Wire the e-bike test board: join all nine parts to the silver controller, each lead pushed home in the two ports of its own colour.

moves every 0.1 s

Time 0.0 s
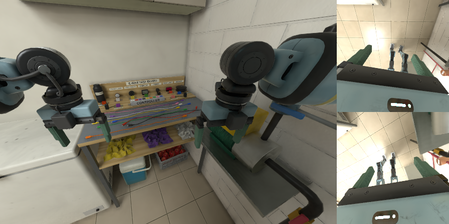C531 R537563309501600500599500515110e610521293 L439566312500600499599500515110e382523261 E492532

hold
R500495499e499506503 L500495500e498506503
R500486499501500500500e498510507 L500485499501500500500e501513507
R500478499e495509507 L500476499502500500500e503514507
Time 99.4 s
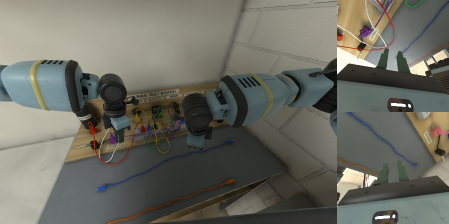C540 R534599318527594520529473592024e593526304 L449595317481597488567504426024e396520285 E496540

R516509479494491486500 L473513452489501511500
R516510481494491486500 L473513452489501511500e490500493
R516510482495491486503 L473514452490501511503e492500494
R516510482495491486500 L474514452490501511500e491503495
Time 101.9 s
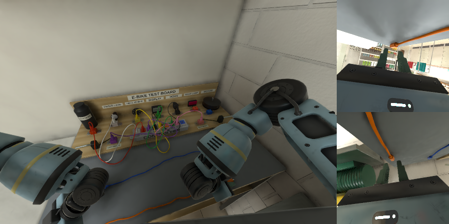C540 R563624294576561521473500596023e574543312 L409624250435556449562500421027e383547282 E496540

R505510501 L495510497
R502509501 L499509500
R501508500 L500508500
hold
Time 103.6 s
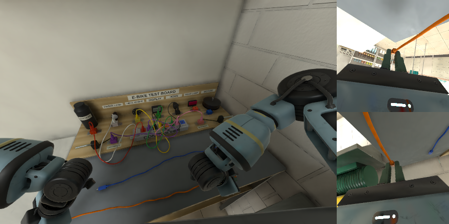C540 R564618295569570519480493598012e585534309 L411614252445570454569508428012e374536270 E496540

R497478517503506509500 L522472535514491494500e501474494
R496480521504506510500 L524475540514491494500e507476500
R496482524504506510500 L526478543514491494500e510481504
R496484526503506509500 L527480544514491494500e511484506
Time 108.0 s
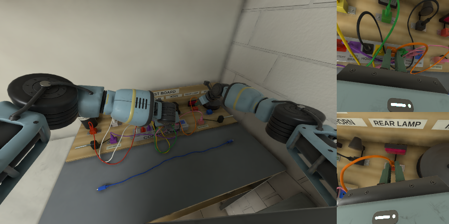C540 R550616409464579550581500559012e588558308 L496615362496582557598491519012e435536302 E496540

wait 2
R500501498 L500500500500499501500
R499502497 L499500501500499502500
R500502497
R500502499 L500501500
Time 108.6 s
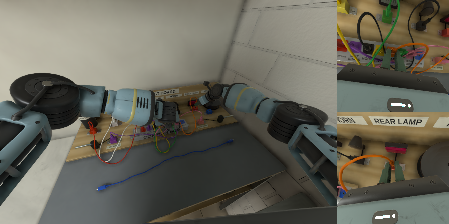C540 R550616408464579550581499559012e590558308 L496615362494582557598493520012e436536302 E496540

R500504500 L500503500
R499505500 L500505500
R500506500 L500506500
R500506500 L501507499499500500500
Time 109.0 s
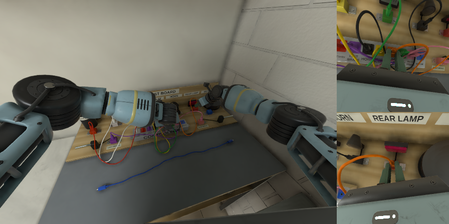C540 R550618408464579550581500559012e589559308 L496616363494582557598493520012e436537302 E496540

R500509499499500500500 L501510499
R501512499 L501512498
R501514499 L501514498
R501515499 L501514499
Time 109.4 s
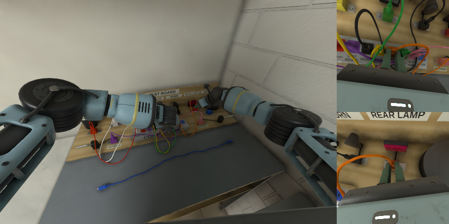C540 R550620409464578550581500559013e589561309 L496618363494581558598493520012e437539303 E496540

hold
L501513499
hold
hold
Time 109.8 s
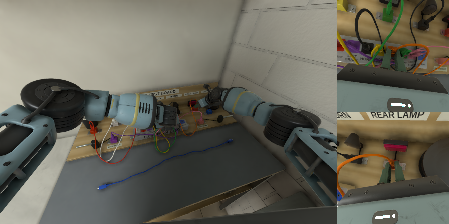C540 R550620409463578551581500558012e588562309 L496619364494581559598493520012e437539303 E496540

R500508499 L501508499
R500504500 L501503499
R500501500498499499500 L501501500
R500499500 L501499500
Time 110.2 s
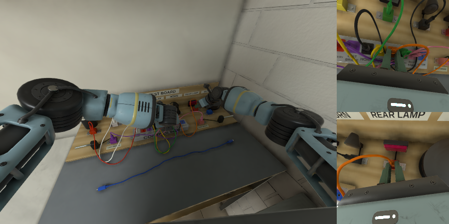C540 R550619408464579550581500559012e589561308 L496618362494582557598493520012e436539302 E496540

hold
hold
hold
R500500500500500500510 L501500499501500500510
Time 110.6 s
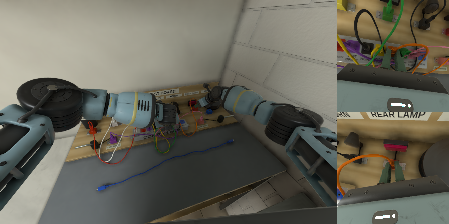C540 R550619408464579549581500559013e589560308 L496618362494583556598493520012e436539302 E496540

R500501500500500500509 L501501499501500500509e502497499
hold
R501502498 L501499499
R500490498500499499500 L502490498498502500500
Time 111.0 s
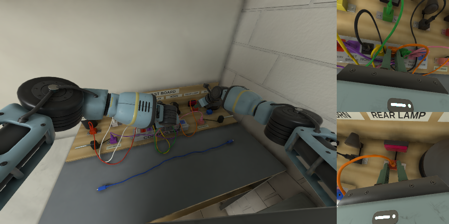C540 R550619407464579549580500559021e588560308 L496618362494582556598494520019e437538302 E496540

R500477497499498497500e506481500 L503477497497503501500
R499465494499497495500e506473501 L503466496496504503500
R499459491498496493500 L503462494495505504500
R503458485497494490500 L500462489492507505500
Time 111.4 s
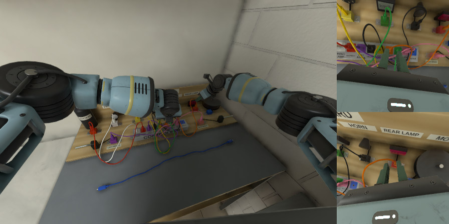C540 R550602405469583546577494564021e592550308 L498602360494586551599499513021e436530301 E496540

R506465477496492487500 L495469481489509507500
R509473472496491486500 L490478476488510508500e491482495
R511481468495491486500 L487488473488511508500e490485495
R512491466495491485500 L485497471487511508500
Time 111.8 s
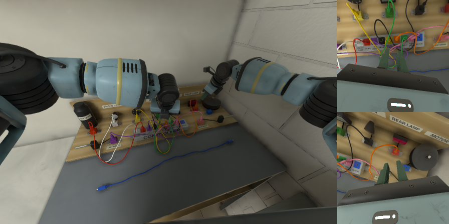C540 R554591392482591537565483574021e599539305 L493594349491593536599511496021e431522298 E496540

R512494466496490485503e515481489 L484500471487511508503
R512499467495490485500 L483504471487511508500
R512500469495491486500 L482504472488511508500
R511504471495491486500 L481507473488510508500
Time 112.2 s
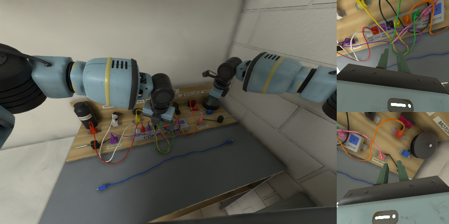C540 R559591380496595531551476582024e605532301 L487595338485597521596519479024e426521297 E496540

R510504473495490485500 L480507474487510509500
R510506475495491485500 L479507476487511509500
R509507477496491485500e500491498 L479507477487511508500
R508509479496491485500 L479508477488511508500
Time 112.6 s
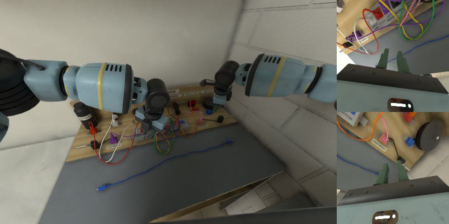C540 R563593368513596525533472590024e607529299 L478598327475597505588525459024e422522297 E496540

R507509480495491486500 L478509477488511508500e495500499
R507510482495491486500 L477509478488510509500e495501499
R507512482495490485500 L477509479487510509500e494504500
R507514483496490485500 L477510479487511508500
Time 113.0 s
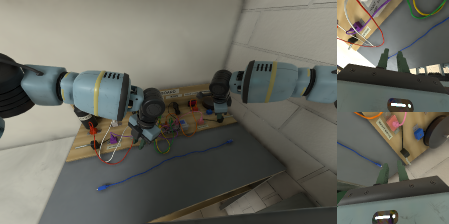C540 R567598359533592522510473596024e605527299 L467602316462592491575525439024e420523297 E496540

R506513484496491485503 L476510480487511508503
R506513485496491485500 L476510480488511508500
R506515485495491486500 L476511479488511508500
R507515485495491486500 L476511480488511509500
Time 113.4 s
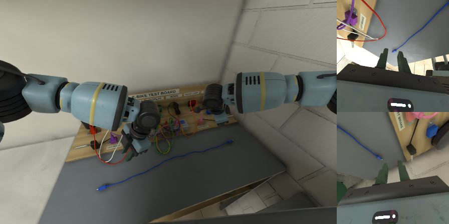C540 R569604352549584522491479597027e602528301 L456606307449584482560520423027e417527297 E496540

R507515485496491485500 L477511480488510509500
R508516485496491485500 L477513479487510508500
R508517485496491486500 L478514480488511508500e501509502
R508518486496492487500 L480514481489510507500e503509503
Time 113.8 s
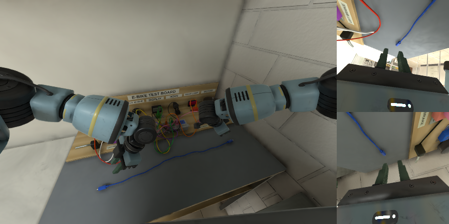C540 R573611346563573526474489596027e598530304 L446612298436573476545511411027e416531298 E496540

R508518487496492488500 L483515482489509507500e503512503
R509520489497493489500 L487519484491508506500e505516504
R509519492498494491500e495514504 L492519487493506505500
R509521492498496493500e502521503 L496520488494505504500
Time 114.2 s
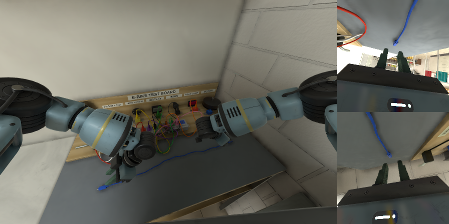C540 R577619341571564530463498593027e594535306 L441620291427564474535502406027e419537300 E496540

R507515495499497495500e505520501 L498515492496504503500
R503509497e502512501 L499508496
R501503499e501504500 L499502499
hold
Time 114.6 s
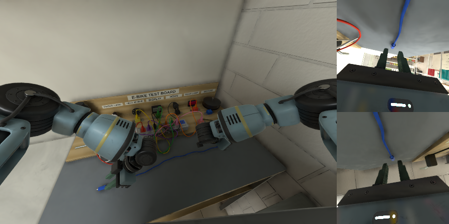C540 R578622340573561531462499592027e595540306 L441622289426562475532500405027e421541300 E496540

hold
R505502502499500500496 L496502499499500500496
R510502504 L492502498
R512502505 L489503496
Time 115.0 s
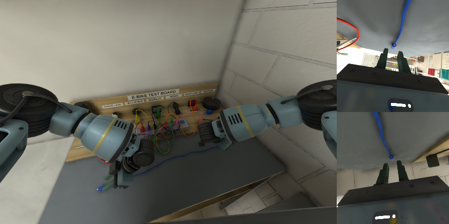C540 R581623341573562530462500592023e596540306 L438623289426562475532499405027e419541300 E496540

R513503505500501500500e511506496 L488504496500501500500
R512505504e512510496 L489505497
R509508503e509511497 L492507498
R505507502 L495508499
